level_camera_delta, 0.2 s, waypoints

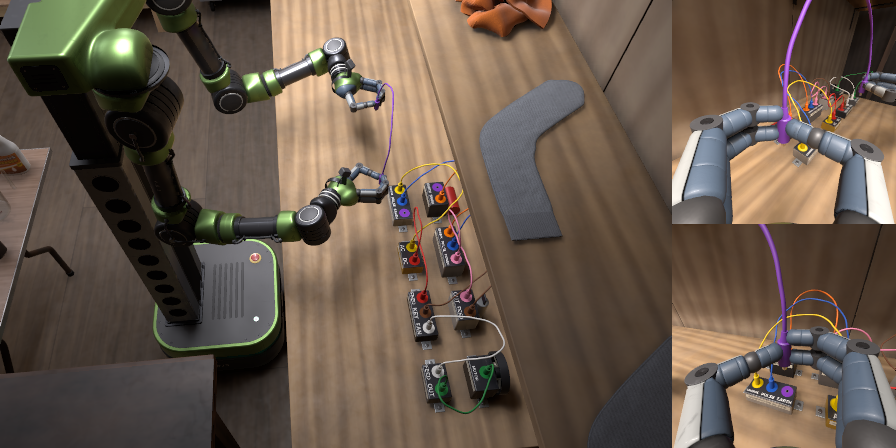R 120 1053 870, 92 2 40, 40 -6 -91, 4, tips 0 -10 125, 12 11 131, -12 12 131. L 118 1046 1130, 74 3 -67, -67 6 -74, 3, tips 0 10 125, 12 -9 131, -12 -11 131. Base. Camera 1284, 0 82 57, 100 0 0

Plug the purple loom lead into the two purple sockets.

R500529500500500500496t500514491i500485490m500484490 L500529500500500500497t500486491i500516490m500517490 B500500500
